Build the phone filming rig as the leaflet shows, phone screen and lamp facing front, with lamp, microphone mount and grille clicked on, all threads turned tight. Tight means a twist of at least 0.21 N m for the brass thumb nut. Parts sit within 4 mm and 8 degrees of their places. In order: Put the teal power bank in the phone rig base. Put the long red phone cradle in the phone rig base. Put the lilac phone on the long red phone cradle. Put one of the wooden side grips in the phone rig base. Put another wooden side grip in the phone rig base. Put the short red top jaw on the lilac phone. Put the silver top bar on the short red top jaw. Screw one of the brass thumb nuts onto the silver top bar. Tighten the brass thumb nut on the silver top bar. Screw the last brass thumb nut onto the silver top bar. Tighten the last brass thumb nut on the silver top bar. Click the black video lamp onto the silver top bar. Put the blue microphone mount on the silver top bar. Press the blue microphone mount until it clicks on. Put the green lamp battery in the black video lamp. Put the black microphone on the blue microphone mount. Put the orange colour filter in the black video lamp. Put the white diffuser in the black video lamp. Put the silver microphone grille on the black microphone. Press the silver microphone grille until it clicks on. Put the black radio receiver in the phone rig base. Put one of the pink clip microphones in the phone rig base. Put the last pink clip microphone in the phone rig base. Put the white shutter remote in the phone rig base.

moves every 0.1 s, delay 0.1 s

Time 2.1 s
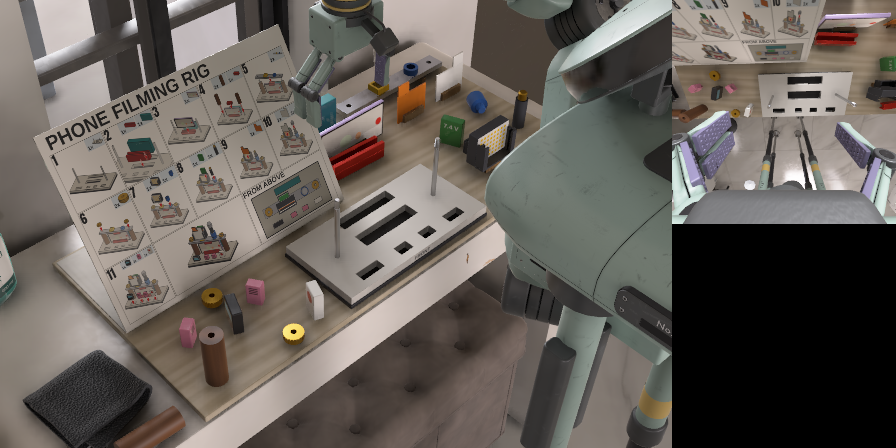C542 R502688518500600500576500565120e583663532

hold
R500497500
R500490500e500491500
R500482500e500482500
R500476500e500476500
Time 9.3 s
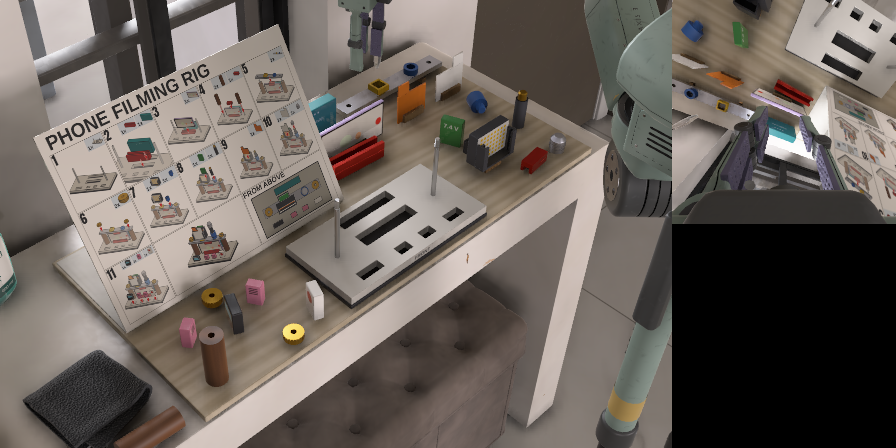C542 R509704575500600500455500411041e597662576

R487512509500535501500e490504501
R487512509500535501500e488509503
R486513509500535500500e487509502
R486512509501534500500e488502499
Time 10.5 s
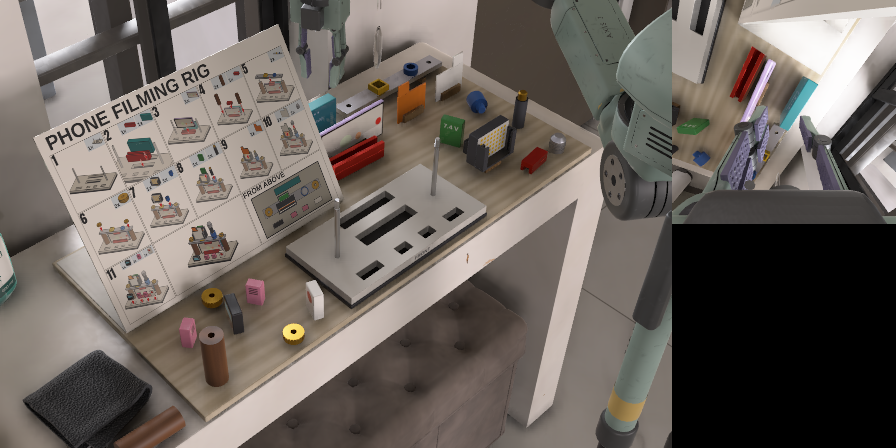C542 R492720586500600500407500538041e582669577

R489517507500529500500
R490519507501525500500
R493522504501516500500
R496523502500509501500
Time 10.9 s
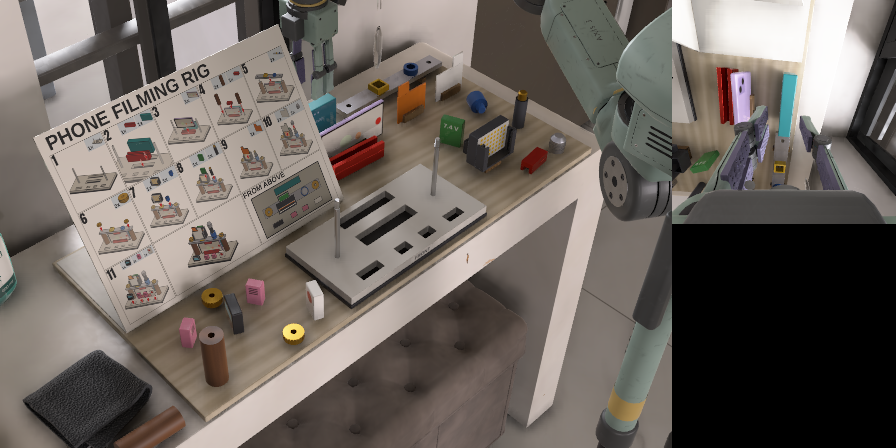C542 R488728589501600500428500570041e577671576

R499516501
R500506501
hold
hold
R500507499501501500500
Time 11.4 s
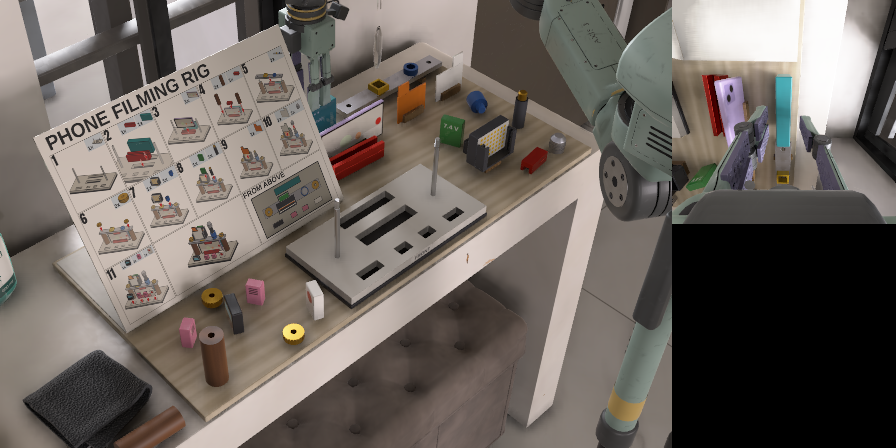C542 R487733589500600500432500573041e577674577

R501513499
R501517499
R500517501
R500517500
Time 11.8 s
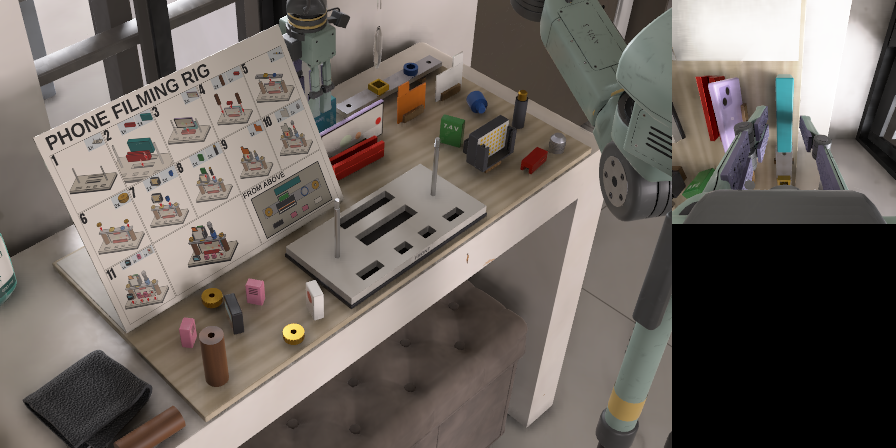C542 R487737589500600501433499574041e577675578

R500516499
R500510500
R500504500
hold
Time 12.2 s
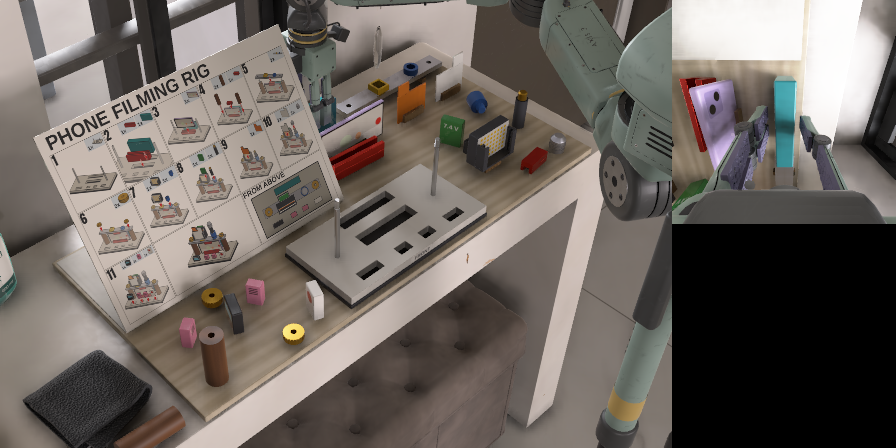C542 R487743589500600500432500574041e577678579

R500500500500500500474
hold
hold
hold
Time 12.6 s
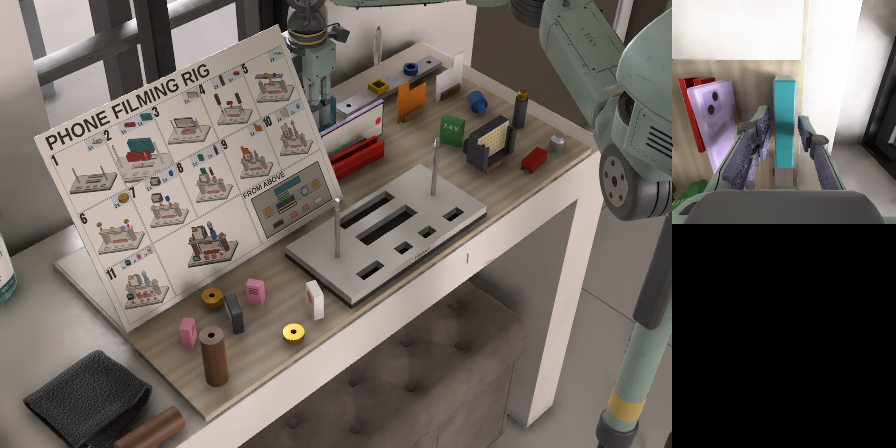C542 R487743589500600500433500574033e577678579

hold
hold
hold
hold
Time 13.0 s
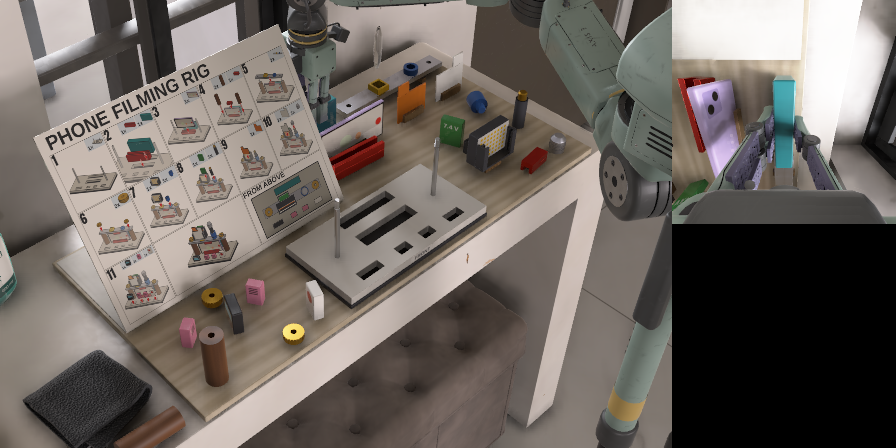C542 R487743589500600500433500574022e577678579

R500500500500500500490
hold
hold
hold
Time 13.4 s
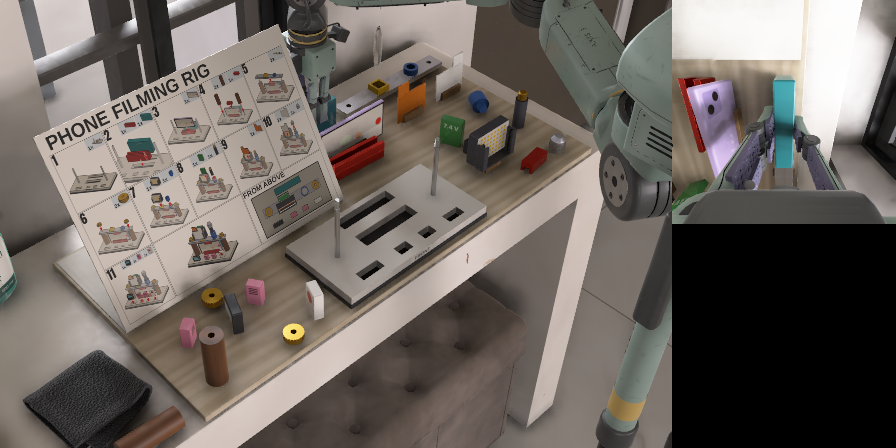C542 R487743589500600500433500574022e577678579

hold
R500483500
R500465500
R500449500
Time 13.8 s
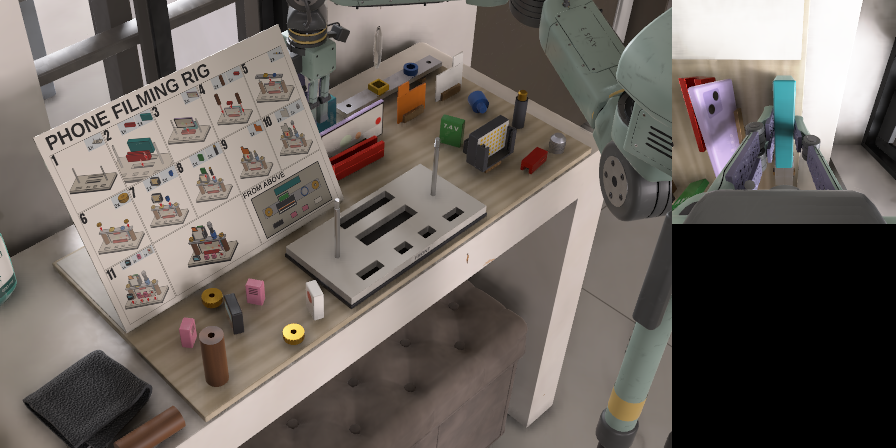C542 R487742589500600500433500574022e577678578

R500445499
R500443500
R499442500
R500442500
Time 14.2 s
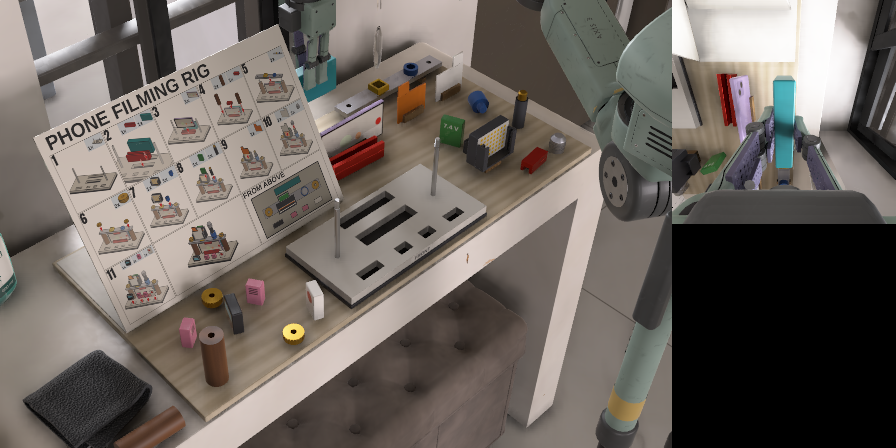C542 R487720589500600500433500574022e576668575

R500443499
R501447499500498500500
R501451496500495500500
R503463493500489499500
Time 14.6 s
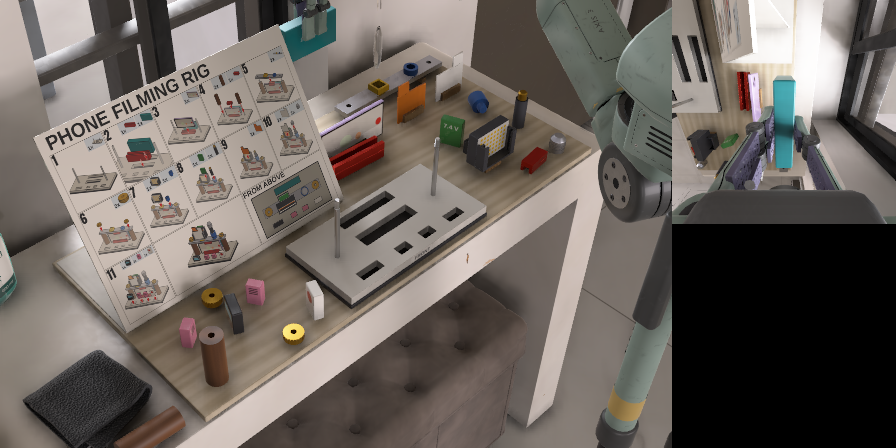C542 R487697589500600500432500573022e572659568

R504472489500482500500
R506482486500477500500
R507487485500474500500
R507492483500471500500
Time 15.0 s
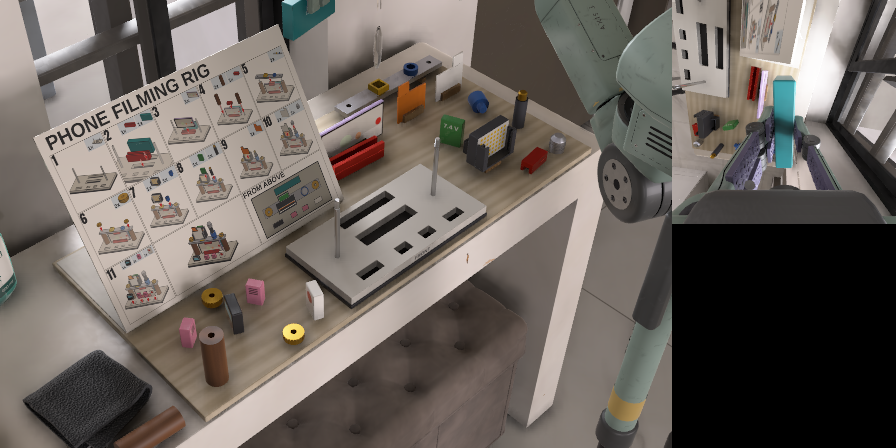C542 R488685586500600500420500559022e571654565

R508496481500469500500
R509499480500468500500
R509501479500466500500
R509502479499466500500
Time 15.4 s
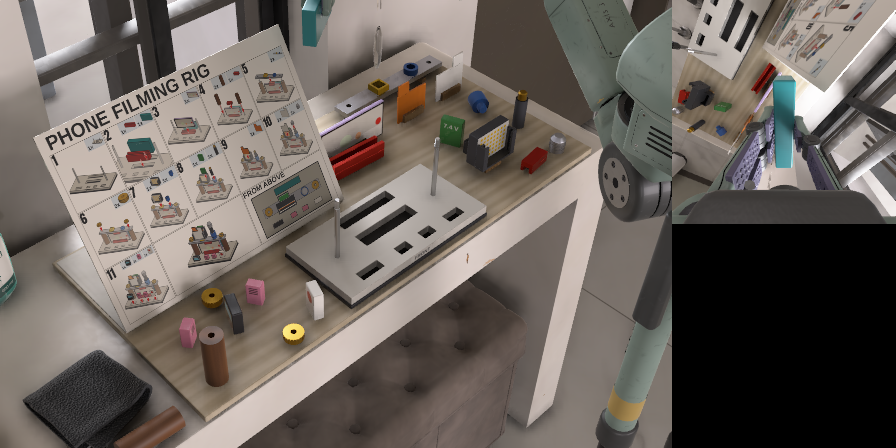C542 R492682577500600501401499515022e576654567

R509502478499465499500
R509502479500465499500e506509507
R509503479500465500500
R509503479500465500500
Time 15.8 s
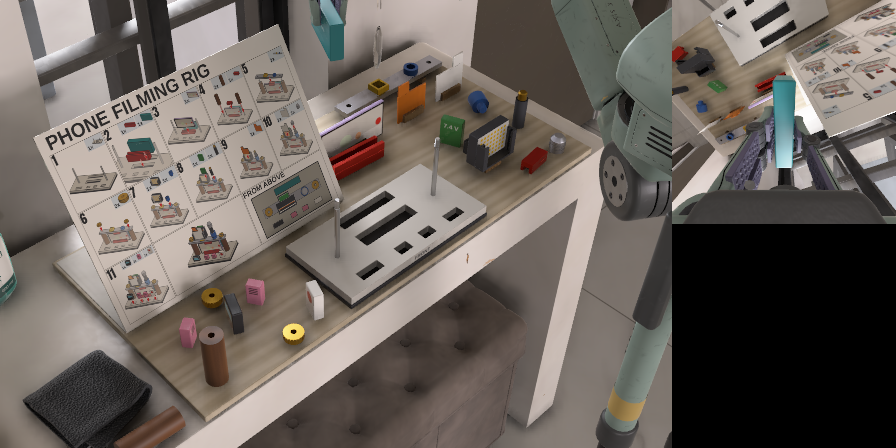C542 R496683569500600500406500467022e580656569

R509502479500465500500
R509502479499464499500
R509502479499465499500
R509503479500466500500
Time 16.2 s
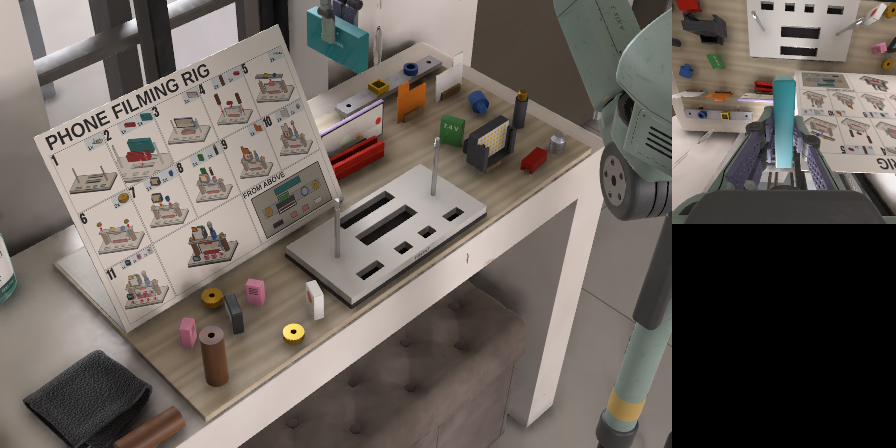C542 R500685560500600500434500425022e582659572

R509502478500465500500
R509502479499465500500
R509502479499465500500e500505502
R509504479500465500500e503500501
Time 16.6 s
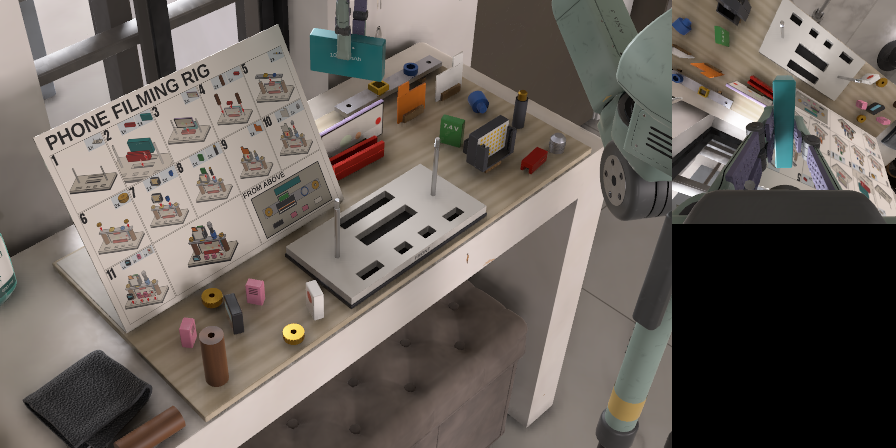C542 R503686551499600500478500402022e582663574

R509504480500467499500e501502501
R508506480500468499500
R507509482500471500500e500505502
R507511483500473500500e505499501
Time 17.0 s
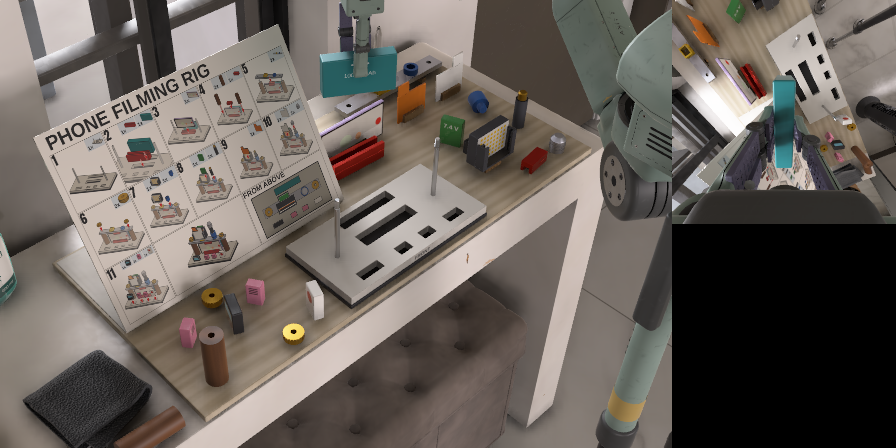C542 R507688543500600500526500403022e582665575

R507513485499476500500e503504503
R506518487499479500500e500511505
R504523490499483500500e503508504
R503528494500488499500e508503503
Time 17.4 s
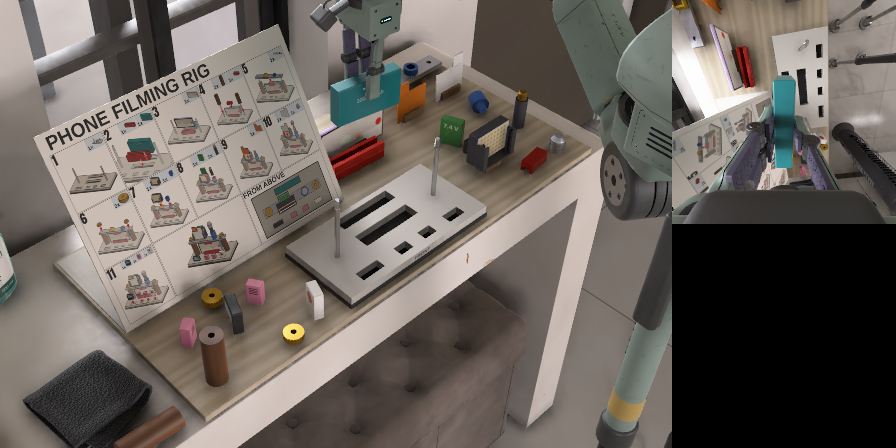C542 R509693537500600500555500417022e583667576

R502532496500493500500e507506504
R501537498
R500540500
R500541500
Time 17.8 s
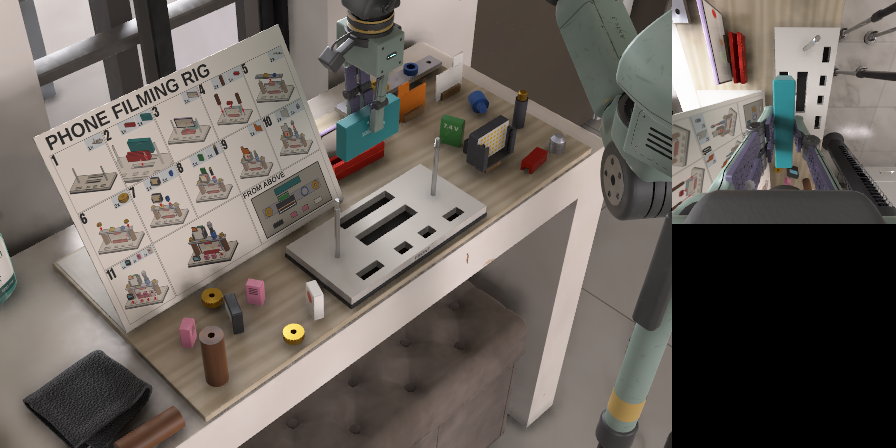C542 R510707534500600500567500426022e586670578

R500541500
R500541500
R500539500
R500533500
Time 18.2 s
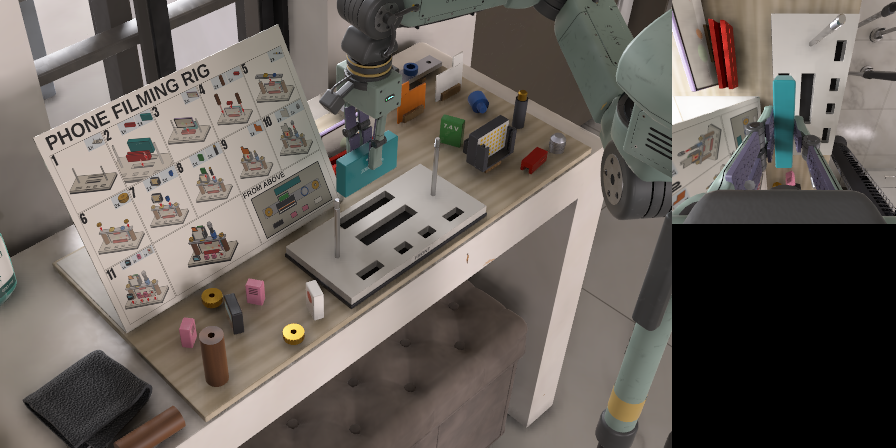C542 R510725534500600500567500426022e587678581

R500523500
R501513500
hold
hold
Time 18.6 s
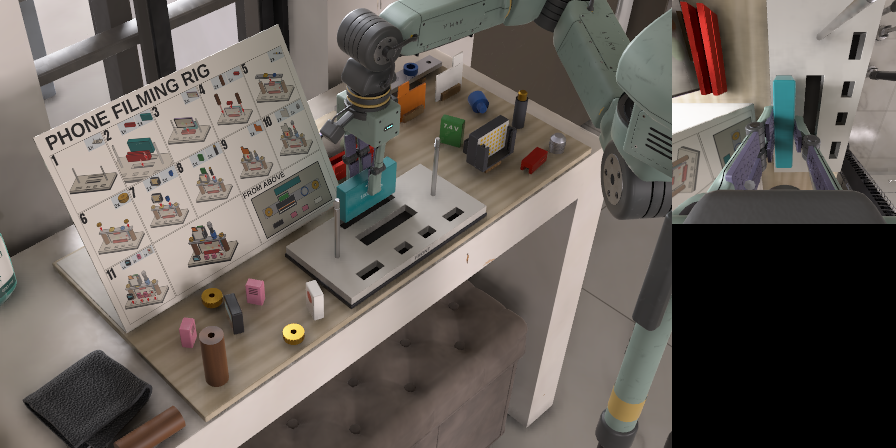C542 R510736534500600500567500426022e587683582

R500499500
hold
R499501499
R498503499500499500500
R498506499
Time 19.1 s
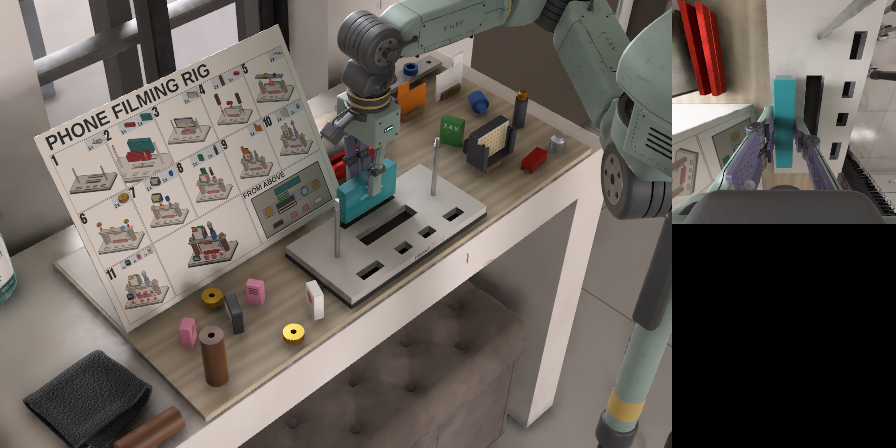C542 R510736534500600500567500426022e587683582

R499508500
R500506500
hold
hold
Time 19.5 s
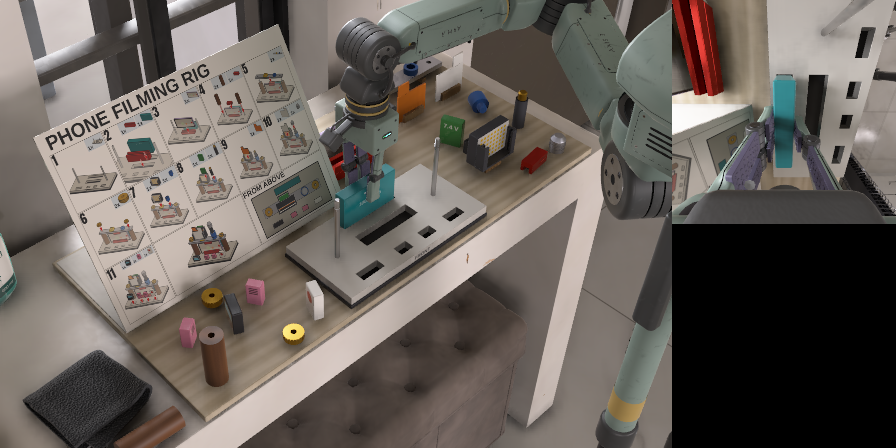C542 R510739534500600500568500426022e586685582

hold
R501504500
R500508500
R500507500
R500503500500500500510
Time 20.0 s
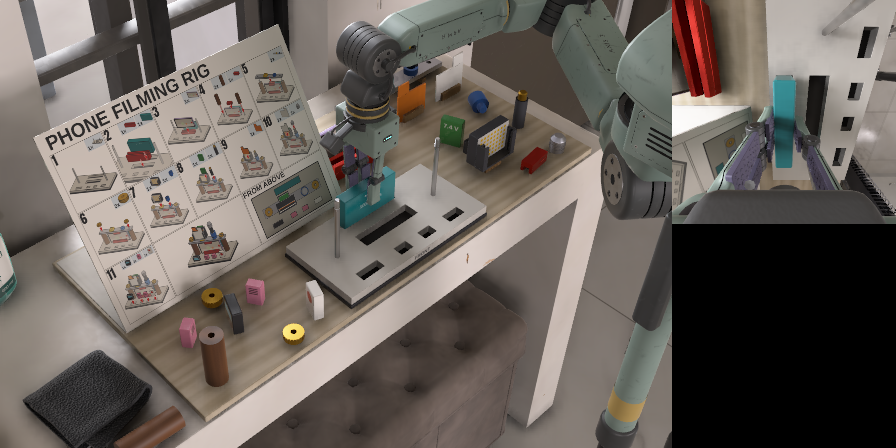C542 R510741534500600500568500427022e586686583

hold
R500500500
hold
hold
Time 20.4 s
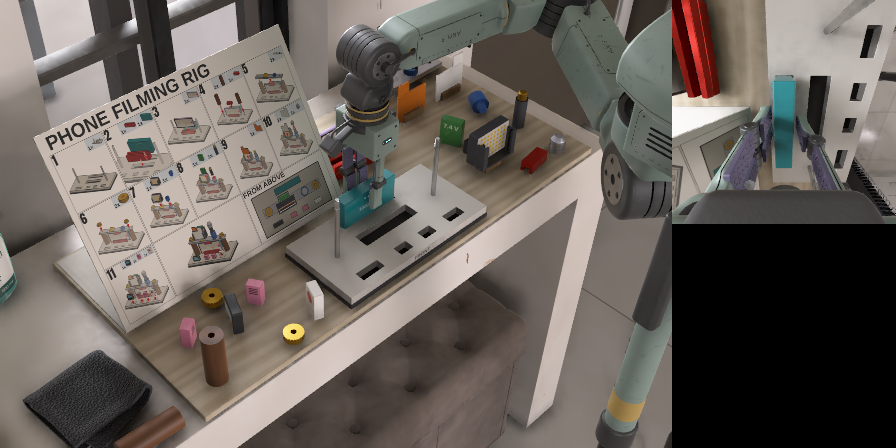C542 R510741534500600500568500427032e586686583

hold
R500487500
R500475502500498500540
R499469508500489500540
R499472516500480500540
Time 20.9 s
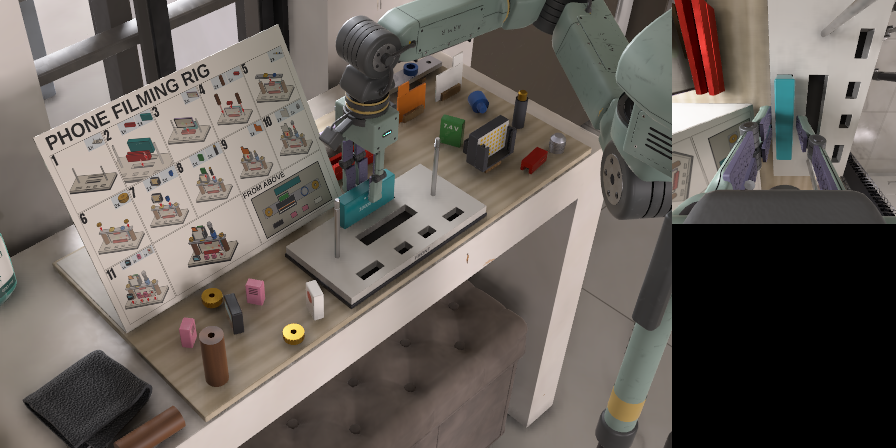C542 R510736534500600500569500427033e586684582

R498475523500472500540e507491499
R498480525500469500540e508487498
R497482527501466500540
R497484527501465500540e506493499
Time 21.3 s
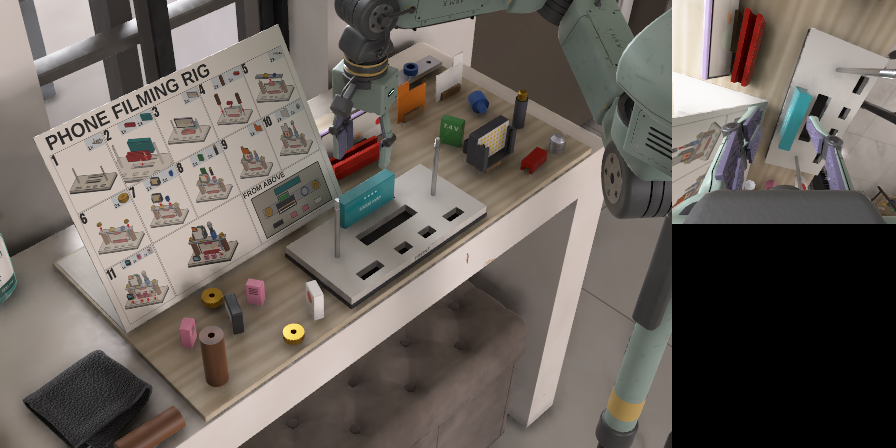C542 R509726543500600499590500456064e589680582

R497485529500464500540e507490498
R498485528500464500533
R498487528500465500500e505495499
R497491526501467500500e505492498
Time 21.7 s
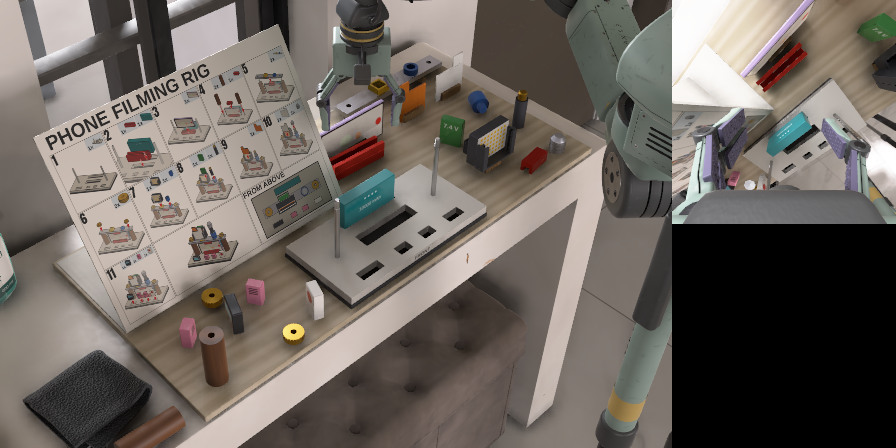C542 R508719554500600500600500505099e592677582

R497495524501470500500e503496499
R498500520500473500500
R499509517500477500500
R499516514501482500500e504504502
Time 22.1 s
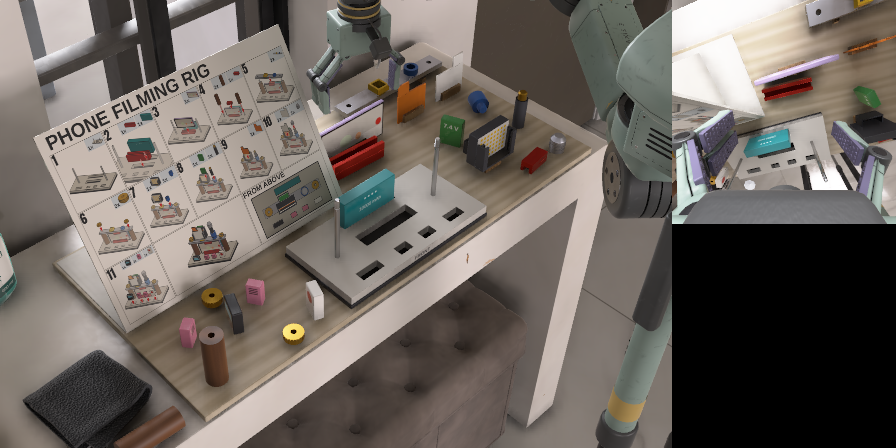C542 R507717564500600500589500547114e593677582

R499525510501488500500e506500501
R499531506500493500500e505504502
R500538502
R500540500500499501500
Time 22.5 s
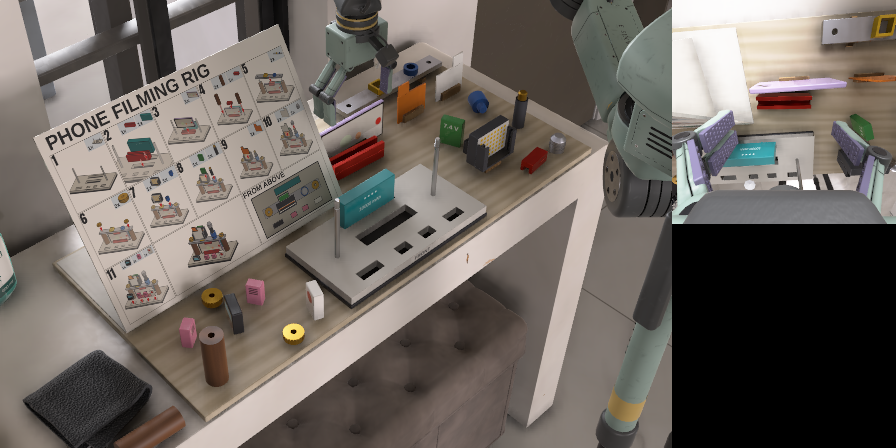C542 R507726568500600500578500563114e595679582

R500538500
R500531500
R500519500
R500507500
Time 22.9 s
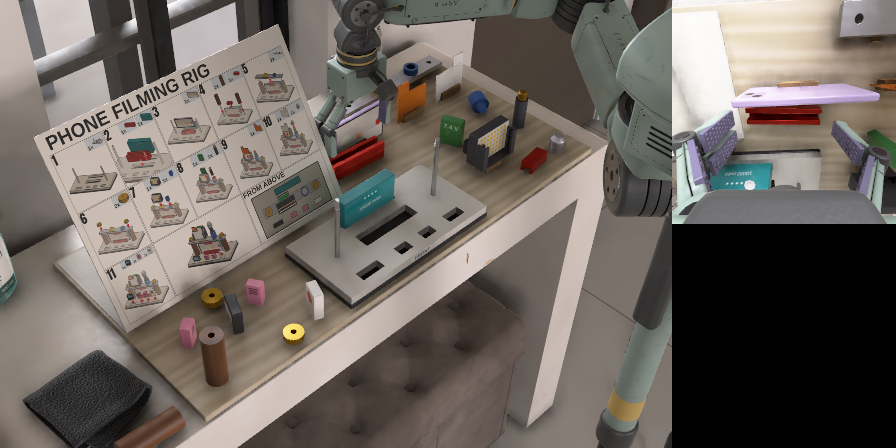C542 R507742569500600500577500564114e596686584

hold
hold
R500505499
R500511499
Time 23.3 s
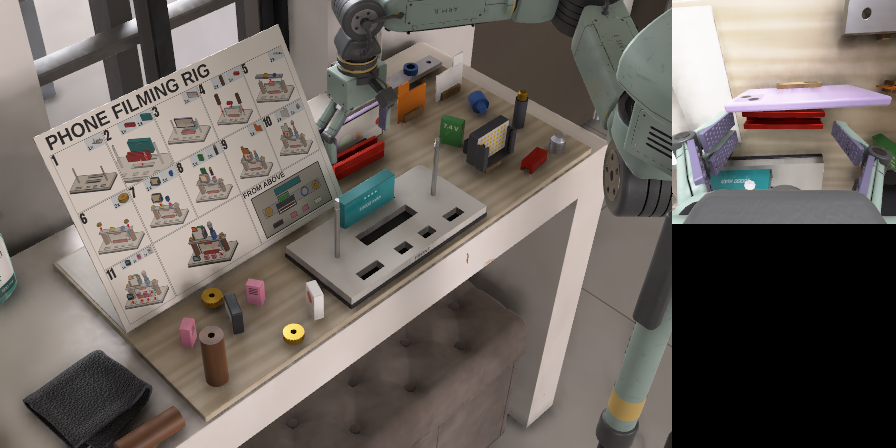C542 R507744569500600500577500563114e596687584

R500518499
R500520500
R500514500
hold
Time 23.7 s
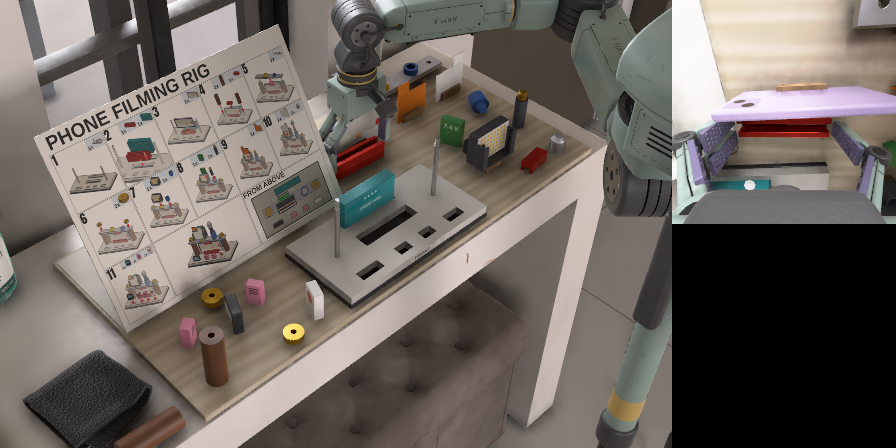C542 R507750568500600500577500563114e596690585

hold
R500500500500500499491
R500500500
R500500500500500500500
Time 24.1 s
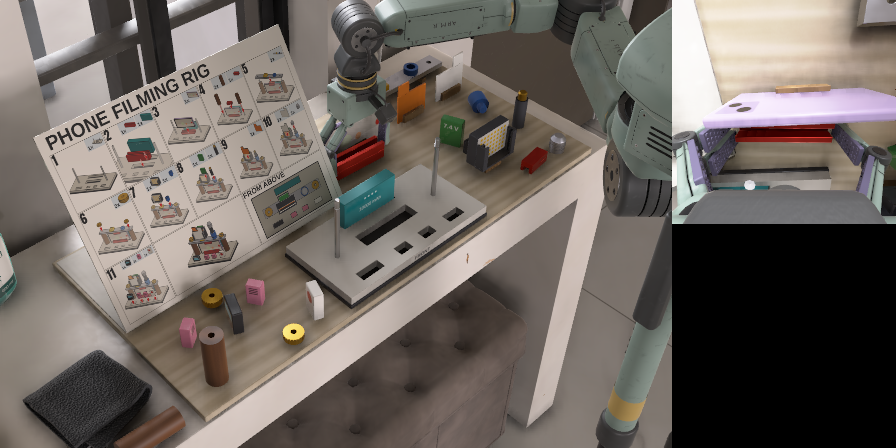C542 R507751568500600500577500563114e596691585

hold
hold
R500500500500500500494
hold
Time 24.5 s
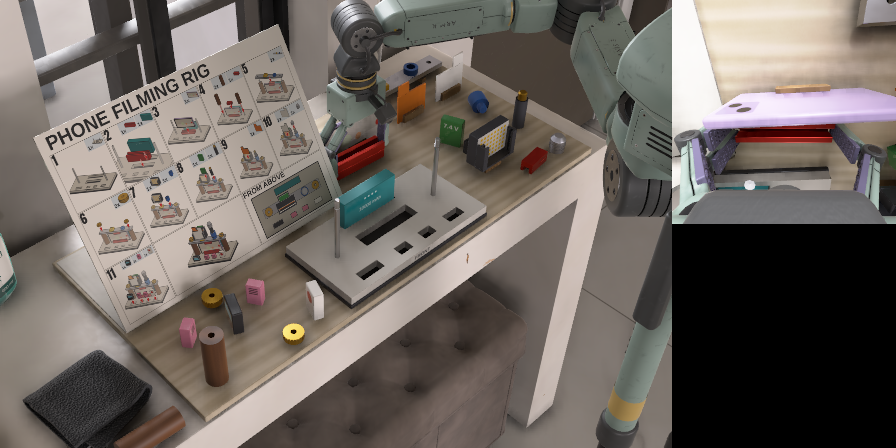C542 R507751568500600500577500563110e596691585

hold
R500484500
R500467500
R500453500
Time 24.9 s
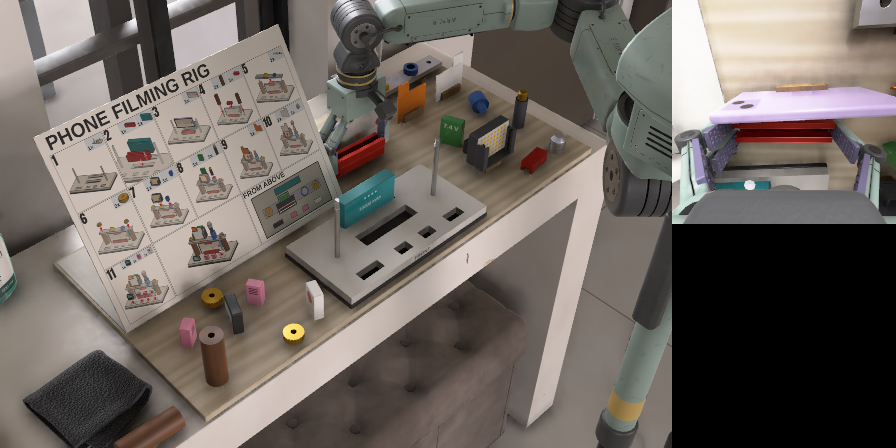C542 R507747569500600500577500563110e596690585

R500448499
R500447498
R501451495
R503462489
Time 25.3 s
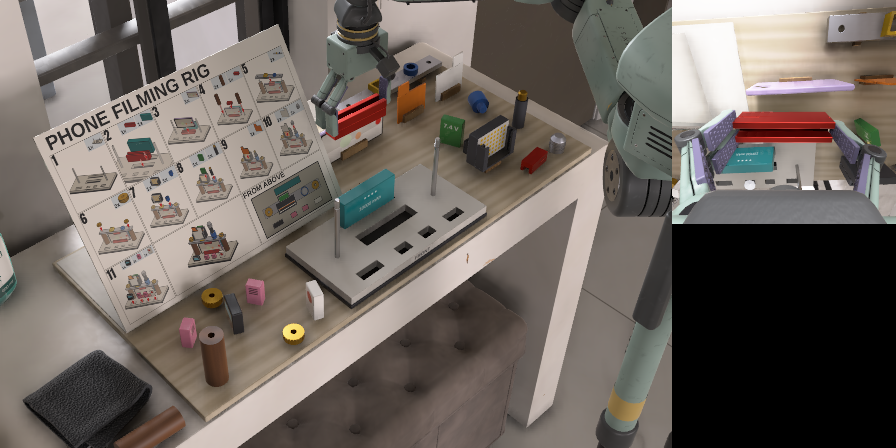C542 R507726568500600500577500563110e595680583

R505475481500499500500
R508489470
R510501462500498499500
R512511456
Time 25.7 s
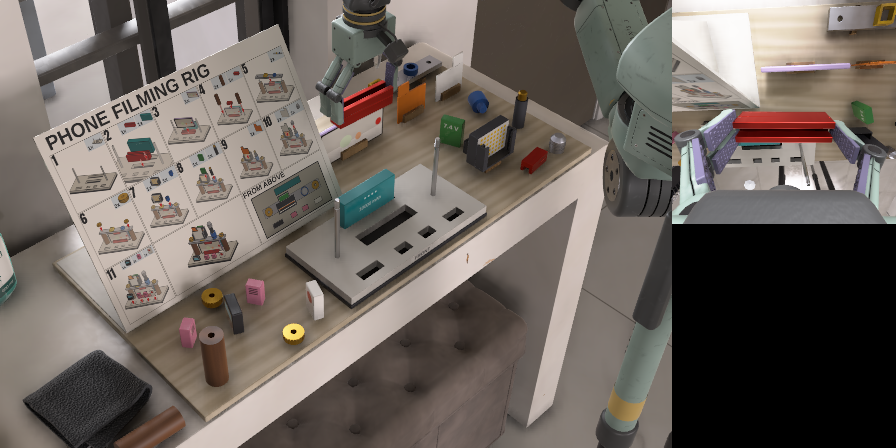C542 R510718558500600500577500564110e595674581

R512516453499498500500
R513519451499498500500
R513520453
R511522458499498500500
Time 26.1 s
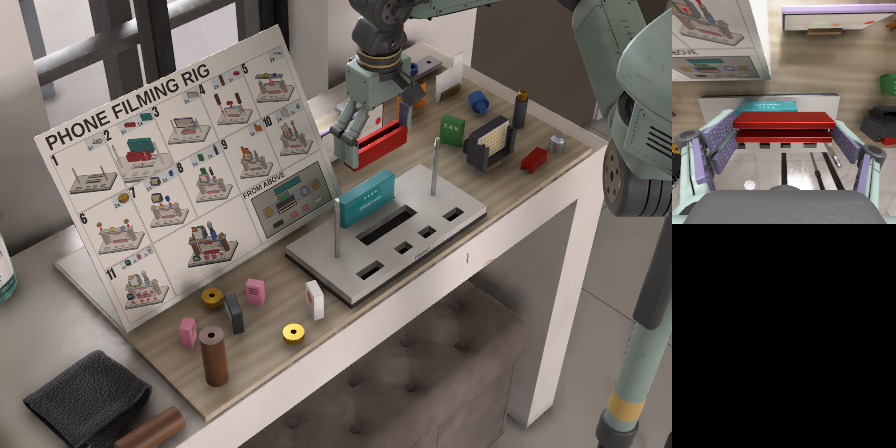C542 R515724539500600501575499566110e594674581

R509525465
R506529476
R504532485
R502528493
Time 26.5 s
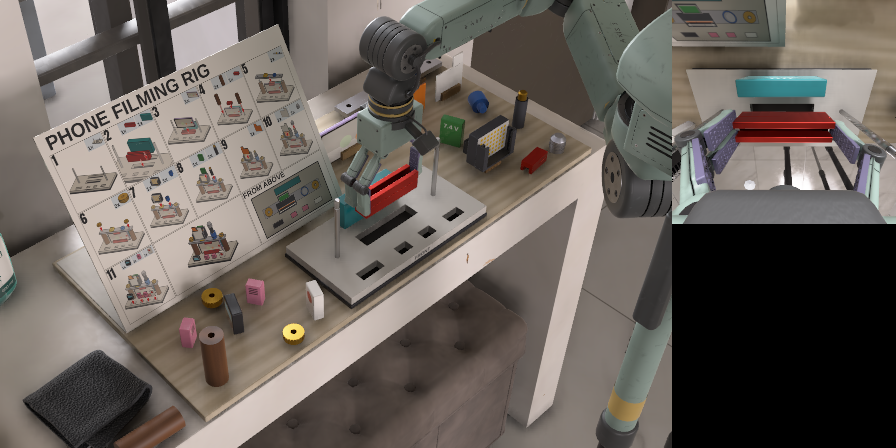C542 R518735526500600500574500567110e590676581

R501523498
R500513500
hold
hold
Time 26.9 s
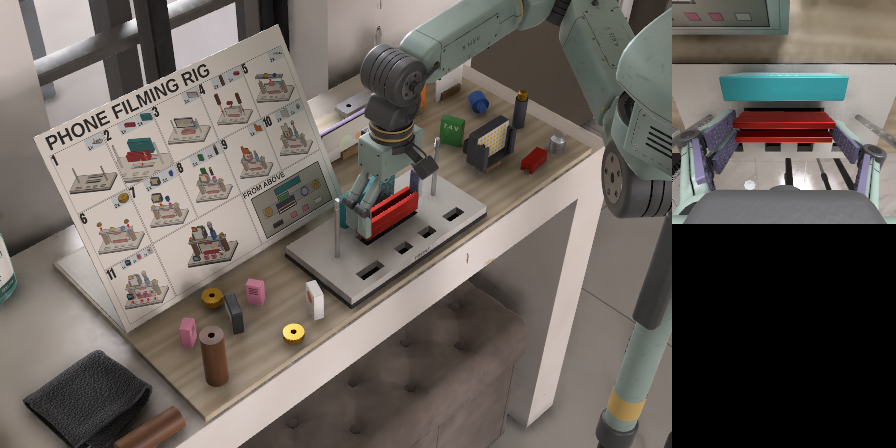C542 R518744525500600500574500567110e589680582

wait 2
R500502500501499499500
R499504501
R499507501
R500509500
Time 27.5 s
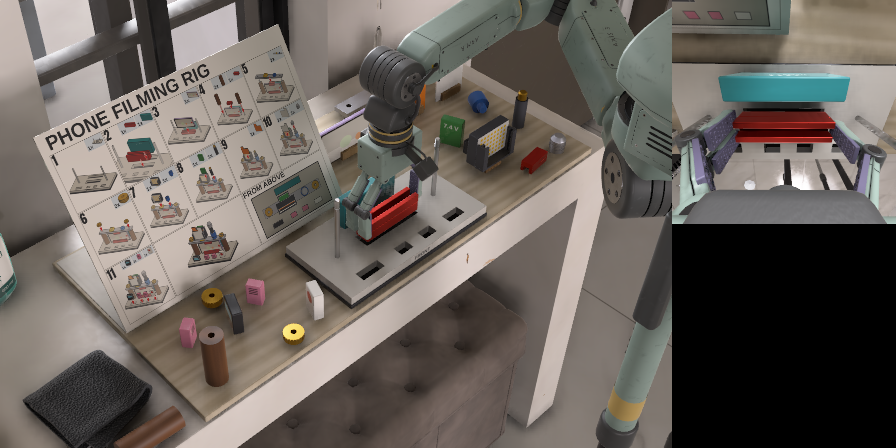C542 R518744525501600501573499568110e588680582

R501507499
hold
R500500500
hold
R500501500
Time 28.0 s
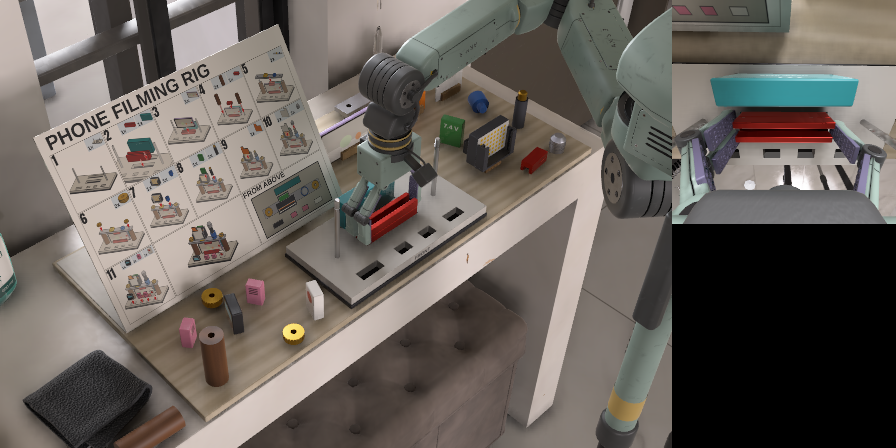C542 R518747525501600501573499568110e588681582

R500504500
R500508500
hold
R500503500500500500510
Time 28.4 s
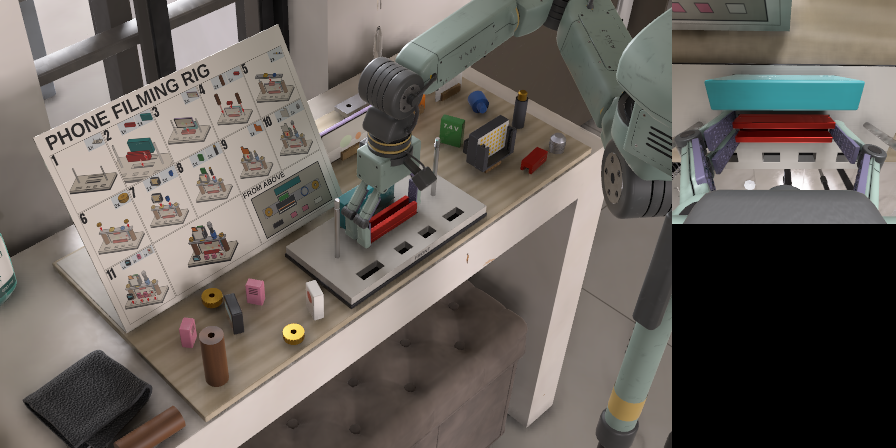C542 R518749525501600501573499568110e588682582

hold
hold
hold
hold
